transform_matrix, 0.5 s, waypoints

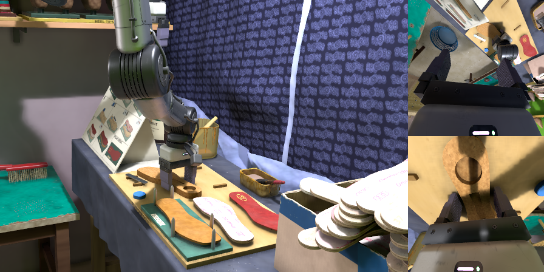R 303 -228 29, 0 0 -100, -92 39 0, 66. L 374 -66 388, 0 0 -100, 0 -100 0, 94. Camera -696 -827 493, 85 45 -27, 48 -88 5
right matrix: -0.386 -0.922 -0.002 0.303 -0.922 0.386 0.001 -0.228 0.000 0.003 -1.000 0.029; gripper: 0.066
left matrix: 1.000 0.000 0.000 0.374 0.000 -1.000 0.000 -0.066 0.000 0.000 -1.000 0.388; gripper: 0.094

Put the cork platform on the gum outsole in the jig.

right matrix: -0.386 -0.923 -0.002 0.303 -0.923 0.386 0.002 -0.227 -0.001 0.002 -1.000 0.028; gripper: 0.040
left matrix: 1.000 0.000 0.000 0.374 0.000 -1.000 0.000 -0.067 0.000 0.000 -1.000 0.388
